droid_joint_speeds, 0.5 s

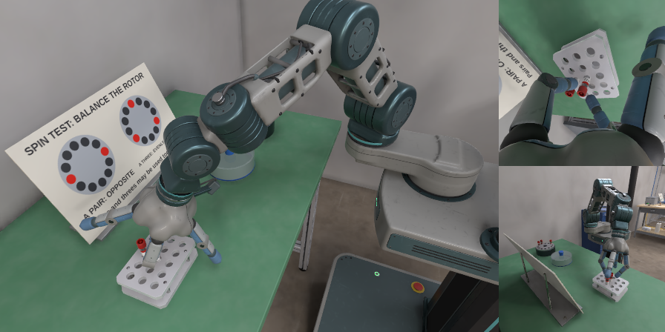R joints 0 -63 35 84 21 39 -66, 557 424 89, 39 16 -91, -38 93 0, 28, tips 0 -23 158, 124 0 138, 0 23 157, -124 0 139. Torso joints 587. Camera 218 687 610, 33 -68 -65, -91 -40 -4

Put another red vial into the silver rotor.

[0.00, 0.00, 0.01, 0.00, 0.00, -0.01, 0.01, 0.91, 0.000, 0.017, 0.000, 0.000, 0.000, 0.000, 0.000, -0.011, 0.002, 0.000, 0.000, 0.000, 0.000]
